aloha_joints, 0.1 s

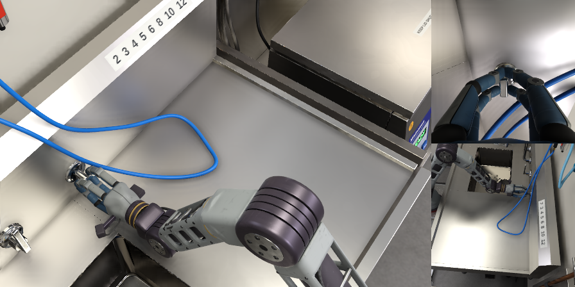R joints -6 31 117 7 -50 -3, 1026 49 87, 99 1 -15, 15 0 99, 0, tips 18 -2 147, 18 7 148, -18 14 146, -18 -12 146. Torso joints 372. Camera 392 385 1189, 35 -45 -82, -80 -61 0
[-0.097, 0.545, 2.048, 0.115, -0.878, -0.058, 0.00, 0.018, -0.002, 0.147, 0.018, 0.007, 0.148, -0.018, 0.014, 0.146, -0.018, -0.012, 0.146, 0.372]

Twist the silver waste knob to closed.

[-0.098, 0.542, 2.051, 0.119, -0.875, -0.198, 0.00, 0.018, 0.022, 0.133, 0.018, -0.026, 0.126, -0.018, -0.015, 0.130, -0.018, 0.018, 0.130, 0.372]
